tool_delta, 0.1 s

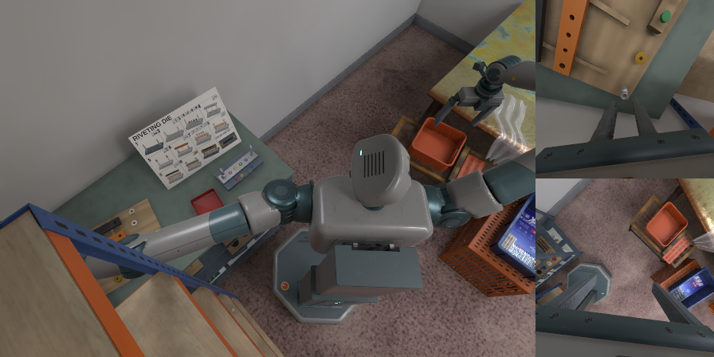R 685 939 658, 0 100 0, 100 0 -4, 128. L -726 1165 73, -10 97 -24, 92 0 -39, 35. Base. Camera 1253, -3 91 42, 100 3 0

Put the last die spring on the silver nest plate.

R500500500500500500500 L503500515 B500500500
